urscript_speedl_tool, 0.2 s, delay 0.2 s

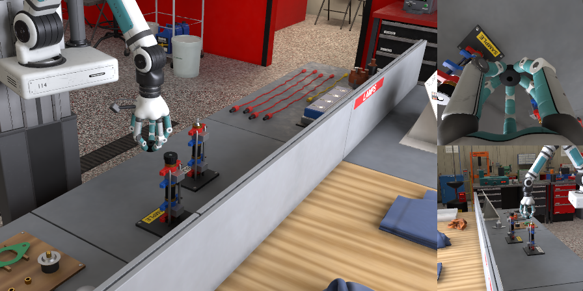R -164 647 1298, 0 100 0, 57 0 82, 29, tips 0 -23 146, 22 -7 146, 13 19 146, -13 18 146, -22 -6 147. Camera 1670, 2 44 90, 100 -5 0

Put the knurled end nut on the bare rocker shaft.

speedl(in_tool([-0.037, 0.097, -0.055, 0.00, 0.00, -1.04]), a=5)
rq_move(232)
set_thumb([0.000, 0.000, 0.000])
set_index([0.000, 0.000, 0.000])
set_middle([0.000, 0.000, 0.000])
set_ring([0.000, 0.000, 0.000])
set_little([0.000, 0.000, 0.000])
